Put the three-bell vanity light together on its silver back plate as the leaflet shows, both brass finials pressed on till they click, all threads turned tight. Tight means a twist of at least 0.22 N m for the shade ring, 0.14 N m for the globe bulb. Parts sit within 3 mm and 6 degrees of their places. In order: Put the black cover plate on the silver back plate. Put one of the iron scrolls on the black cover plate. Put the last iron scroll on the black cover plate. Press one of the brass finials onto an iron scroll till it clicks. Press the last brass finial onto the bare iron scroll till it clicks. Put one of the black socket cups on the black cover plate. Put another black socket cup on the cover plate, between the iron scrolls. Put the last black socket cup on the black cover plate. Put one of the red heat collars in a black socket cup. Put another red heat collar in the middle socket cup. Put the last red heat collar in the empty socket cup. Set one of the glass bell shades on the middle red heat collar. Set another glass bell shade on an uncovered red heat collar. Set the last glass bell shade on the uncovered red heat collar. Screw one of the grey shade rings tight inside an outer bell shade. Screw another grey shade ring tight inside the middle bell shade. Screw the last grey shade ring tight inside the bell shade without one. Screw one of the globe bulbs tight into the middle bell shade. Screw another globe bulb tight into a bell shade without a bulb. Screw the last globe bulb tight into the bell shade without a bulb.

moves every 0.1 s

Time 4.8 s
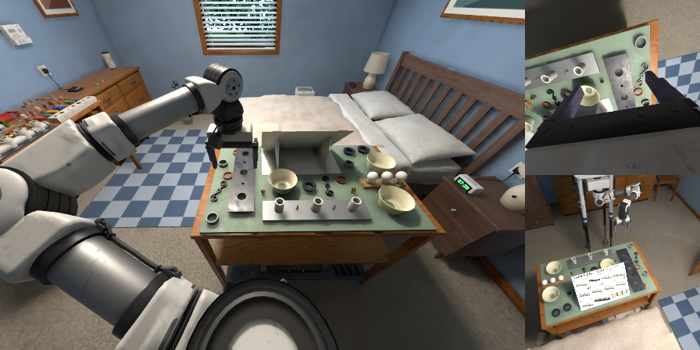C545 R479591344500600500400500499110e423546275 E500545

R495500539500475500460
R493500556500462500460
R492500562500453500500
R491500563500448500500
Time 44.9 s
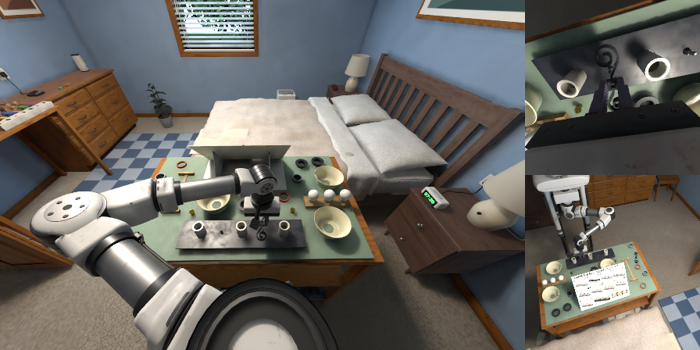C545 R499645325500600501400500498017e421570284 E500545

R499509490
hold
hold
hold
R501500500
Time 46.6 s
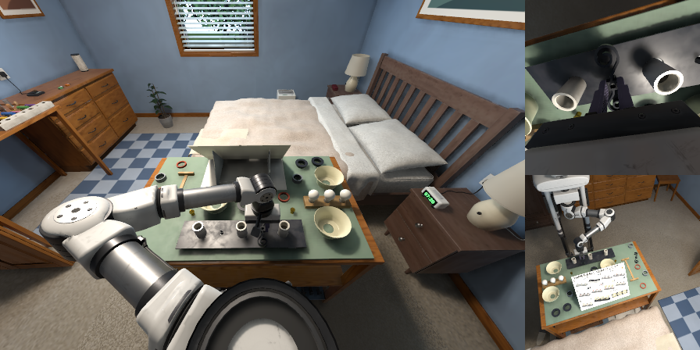C545 R500651324501600500400501498017e421574284 E500545

R500505500
R500506500
R500505500
R500505500
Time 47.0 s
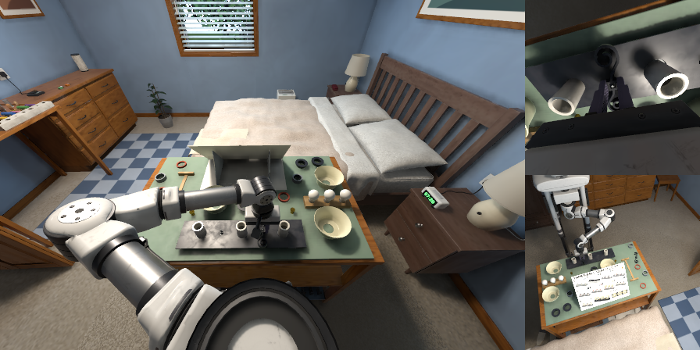C545 R500653324501600500400501498017e421575284 E500545

R500505500
R500506500
R500505500
R500504500
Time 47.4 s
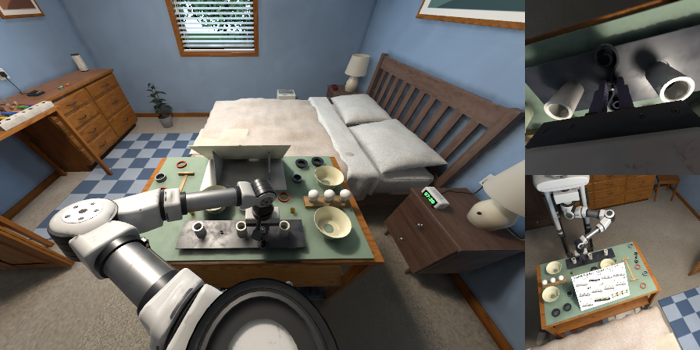C545 R500655324501600501400501498017e421576285 E500545

hold
hold
R500501500501500500523
hold
hold
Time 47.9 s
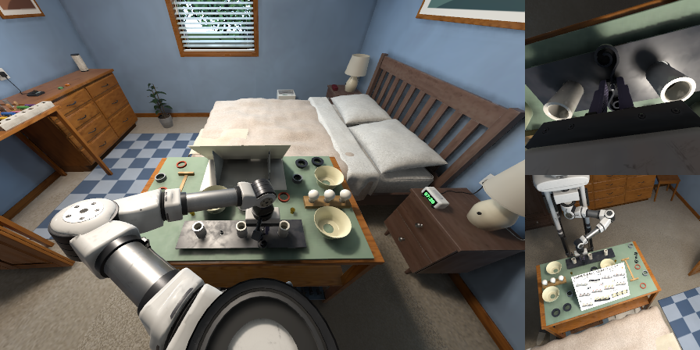C545 R500656324501600501400501498017e421576285 E500545

hold
hold
hold
R500497500
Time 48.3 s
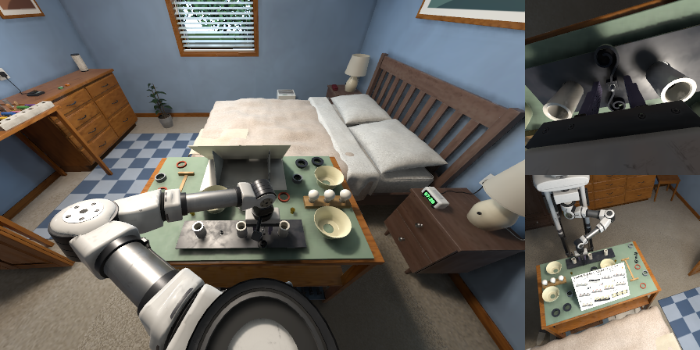C545 R500656324501600501400501498040e421576285 E500545

R498482500500497500500e498494495
R494465501500492500500
R482454504500484500500
R468453508499477500500
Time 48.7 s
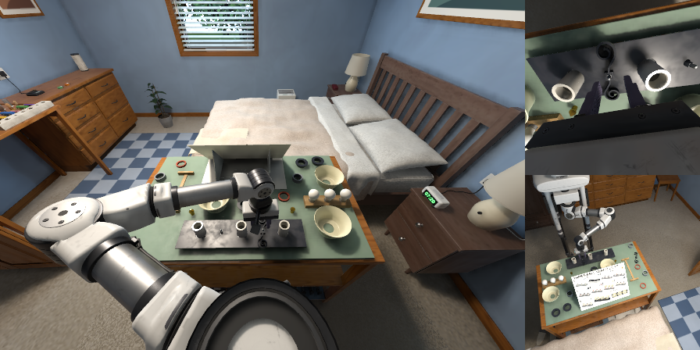C545 R497643324501600501401501487040e419570280 E500545

R455461511499472500500
R446471512500469500500
R441481513500467500500
R438487514500465500500
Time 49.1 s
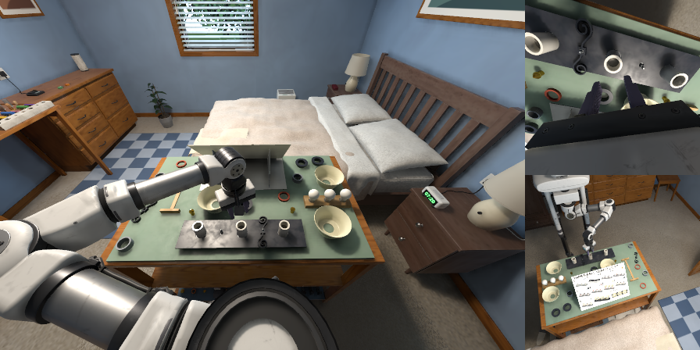C545 R477631329500600501415501447040e415563264 E500545

R438492515500463500500
R438495515500461500500
R437498515499460500500
R437499515499460500500
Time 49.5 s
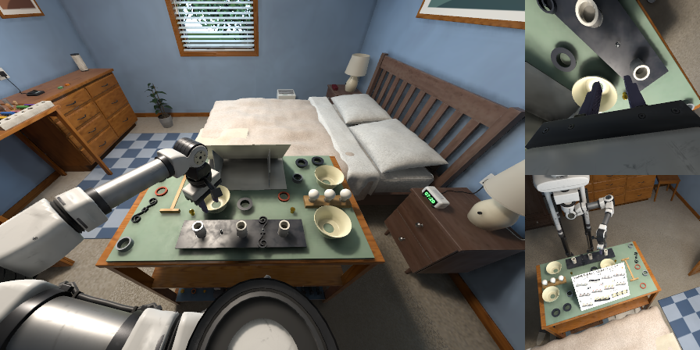C545 R451628335501600501454501411040e413561253 E500545

R437500514500460501500
R438500514500460501500
R438500515500459501500
R438501515500460500500
